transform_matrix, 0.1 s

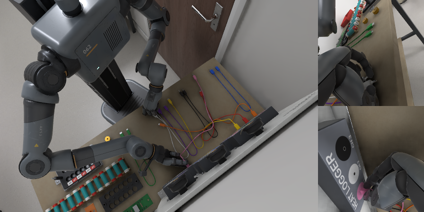R 604 -179 59, 92 39 -1, -2 0 -100, 2, tips 16 37 123, 24 55 126, 6 55 125, -14 43 56. L 337 -45 1, 20 -7 -98, -8 99 -9, 5, tips 17 -32 107, 25 -63 109, 6 -44 75, -13 -40 66. Base. Camera 587 -229 911, -25 23 -94, 82 56 -8
right matrix: 0.393 -0.017 0.920 0.604 -0.920 0.003 0.393 -0.179 -0.009 -1.000 -0.014 0.059; gripper: 0.002; thumb: 0.016 0.037 0.123; index: 0.024 0.055 0.126; middle: 0.006 0.055 0.125; ring: -0.014 0.043 0.056
left matrix: -0.977 -0.085 0.198 0.337 -0.100 0.993 -0.068 -0.045 -0.191 -0.086 -0.978 0.001; gripper: 0.005; thumb: 0.017 -0.032 0.107; index: 0.025 -0.063 0.109; middle: 0.006 -0.044 0.075; ring: -0.013 -0.040 0.066
base: 0.000 0.000 0.000

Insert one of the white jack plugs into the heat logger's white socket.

right matrix: 0.395 -0.017 0.919 0.602 -0.919 0.003 0.395 -0.177 -0.010 -1.000 -0.015 0.058; gripper: 0.000; thumb: 0.025 0.083 0.093; index: 0.022 0.025 0.109; middle: 0.006 0.030 0.108; ring: -0.013 0.043 0.056
left matrix: -0.977 -0.084 0.197 0.337 -0.099 0.993 -0.069 -0.036 -0.190 -0.087 -0.978 -0.001; gripper: 0.008; thumb: 0.017 -0.029 0.108
